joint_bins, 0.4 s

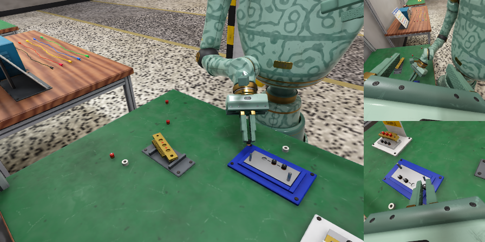R joints 12 13 -43 113 12 -68 -138, 461 -19 68, 72 34 -60, 43 -90 1, 9. L joints 55 49 -33 117 -81 89 -91, 376 107 375, -22 -89 -40, -88 35 -30, 110. Torso joints 341. Camera 977 81 489, -70 -42 -58, -48 88 -6

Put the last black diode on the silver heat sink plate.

145 120 112 102 133 145 117 0 128 128 128 128 128 128 128 255 128
